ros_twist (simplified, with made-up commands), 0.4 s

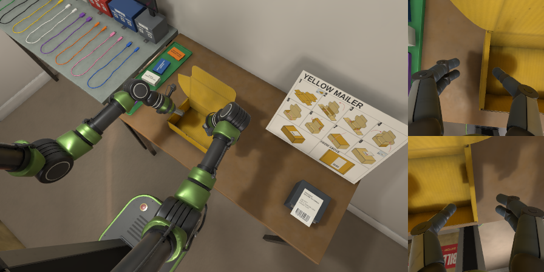R 586 -103 898, -5 -12 -99, -1 -99 12, 72, tips 0 -46 146, 12 44 147, -12 44 147. L 605 140 883, 45 7 -89, -1 -100 -8, 59, tips 0 39 146, 12 -37 147, -12 -37 146. Base. Camera 291 -267 1757, 29 24 -93, 59 -80 -2

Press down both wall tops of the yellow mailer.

right_twist: {linear: {x: 0.025, y: -0.077, z: 0.005}, angular: {x: 0.00, y: -0.62, z: 0.09}}
right_gripper: {position: 0.073}
right_thumb: {thumb_x: 0.000, thumb_y: 0.000, thumb_z: 0.000}
right_index: {index_x: 0.000, index_y: 0.000, index_z: 0.000}
right_middle: {middle_x: 0.000, middle_y: 0.000, middle_z: 0.000}
left_twist: {linear: {x: -0.006, y: 0.040, z: 0.030}, angular: {x: 0.07, y: 0.55, z: 0.07}}
left_gripper: {position: 0.060}
left_thumb: {thumb_x: 0.000, thumb_y: 0.000, thumb_z: 0.000}
left_index: {index_x: 0.000, index_y: 0.000, index_z: 0.000}
left_middle: {middle_x: 0.000, middle_y: 0.000, middle_z: 0.000}
cmd_vel: {linear: {x: 0.000, y: 0.000}, angular: {z: 0.000}}
